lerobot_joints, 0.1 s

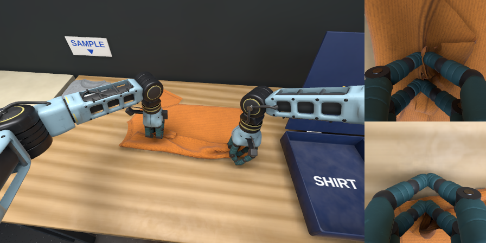R joints 103 31 -125 93 -71 67 142, 455 -152 835, -17 0 -99, -1 100 0, 0, tips 19 -2 131, 19 6 133, -19 5 132, -19 -5 131. L joints 73 31 -85 79 76 -84 -131, 532 146 825, 0 0 -100, 100 1 0, 0, tips 20 5 130, 19 -8 132, -19 -9 131, -19 0 128. Torso joints 669. Base. Head 6 49. Camera 132 8 1366, 65 7 -75, 10 -100 0
{"right_j1.pos": 102.5, "right_j2.pos": 31.3, "right_j3.pos": -125.1, "right_j4.pos": 93.1, "right_j5.pos": -71.1, "right_j6.pos": 67.1, "right_j7.pos": 141.8, "right_grip.pos": 0, "right_thumb_x.pos": 18.6, "right_thumb_y.pos": -2.2, "right_thumb_z.pos": 131.4, "right_index_x.pos": 18.6, "right_index_y.pos": 6.4, "right_index_z.pos": 133.5, "right_middle_x.pos": -18.6, "right_middle_y.pos": 4.5, "right_middle_z.pos": 131.5, "right_ring_x.pos": -18.6, "right_ring_y.pos": -4.6, "right_ring_z.pos": 131.4, "left_j1.pos": 72.9, "left_j2.pos": 31.0, "left_j3.pos": -84.6, "left_j4.pos": 79.3, "left_j5.pos": 76.2, "left_j6.pos": -84.0, "left_j7.pos": -131.2, "left_grip.pos": 0, "left_thumb_x.pos": 19.9, "left_thumb_y.pos": 5.1, "left_thumb_z.pos": 129.9, "left_index_x.pos": 18.6, "left_index_y.pos": -8.2, "left_index_z.pos": 132.2, "left_middle_x.pos": -18.6, "left_middle_y.pos": -8.7, "left_middle_z.pos": 131.3, "left_ring_x.pos": -18.6, "left_ring_y.pos": 0.0, "left_ring_z.pos": 128.3, "t1.pos": 668.5, "forward.pos": 0.0, "left.pos": 0.0, "turn_left.pos": 0.0, "pan.pos": 5.7, "tilt.pos": 48.7}

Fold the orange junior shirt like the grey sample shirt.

{"right_j1.pos": 103.8, "right_j2.pos": 32.7, "right_j3.pos": -125.1, "right_j4.pos": 95.3, "right_j5.pos": -71.1, "right_j6.pos": 67.6, "right_j7.pos": 142.4, "right_grip.pos": 0, "right_thumb_x.pos": 18.6, "right_thumb_y.pos": 27.6, "right_thumb_z.pos": 109.1, "right_index_x.pos": 18.6, "right_index_y.pos": -38.7, "right_index_z.pos": 93.4, "right_middle_x.pos": -18.6, "right_middle_y.pos": -36.0, "right_middle_z.pos": 96.3, "right_ring_x.pos": -18.6, "right_ring_y.pos": 35.7, "right_ring_z.pos": 96.3, "left_j1.pos": 74.2, "left_j2.pos": 32.5, "left_j3.pos": -83.8, "left_j4.pos": 82.5, "left_j5.pos": 77.0, "left_j6.pos": -86.0, "left_j7.pos": -130.0, "left_grip.pos": 0, "left_thumb_x.pos": 18.0, "left_thumb_y.pos": -21.9, "left_thumb_z.pos": 111.9, "left_index_x.pos": 18.6, "left_index_y.pos": 34.8, "left_index_z.pos": 96.2, "left_middle_x.pos": -18.6, "left_middle_y.pos": 31.3, "left_middle_z.pos": 98.5, "left_ring_x.pos": -18.6, "left_ring_y.pos": -33.6, "left_ring_z.pos": 99.4, "t1.pos": 668.5, "forward.pos": -0.1, "left.pos": -0.1, "turn_left.pos": 0.0, "pan.pos": 5.8, "tilt.pos": 48.7}
